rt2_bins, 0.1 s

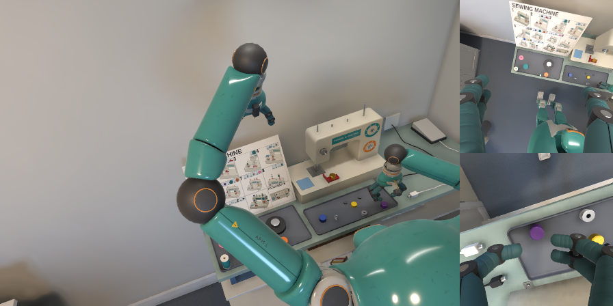R 426 -281 57, 0 0 -100, 27 96 0, 35, tips 0 -27 130, 12 26 131, -12 26 131. L 423 230 602, 27 6 -96, 14 -99 -2, 126, tips 0 75 145, 12 -74 147, -12 -74 147. Base. Camera -246 401 1136, 75 -13 -65, -30 -94 -17

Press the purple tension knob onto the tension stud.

0 128 128 128 128 128 128 185 128 128 128 128 128 128 128 128 128 128 128 128 128 128 128 0 128 128 128 128 128 128 128 128 128 128 128 128
